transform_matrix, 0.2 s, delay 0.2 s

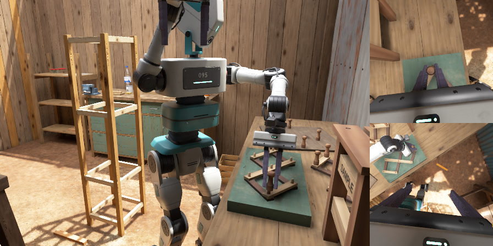R 405 -241 544, 0 0 -100, 0 -100 0, 128. L 621 -53 100, 22 -26 -94, -76 -65 0, 22. Base. Camera 1126 -659 515, -83 48 -27, 50 87 -1
right matrix: 1.000 0.000 0.001 0.405 0.000 -1.000 0.000 -0.241 0.001 0.000 -1.000 0.544; gripper: 0.128
left matrix: 0.608 -0.762 0.222 0.621 -0.715 -0.648 -0.263 -0.053 0.345 0.001 -0.939 0.100; gripper: 0.022
base: 0.000 0.000 0.000

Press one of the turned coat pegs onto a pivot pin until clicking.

right matrix: 1.000 0.000 0.000 0.405 0.000 -1.000 0.000 -0.241 0.000 0.000 -1.000 0.544
left matrix: 0.609 -0.762 0.222 0.619 -0.715 -0.648 -0.262 -0.050 0.343 0.001 -0.939 0.098; gripper: 0.000
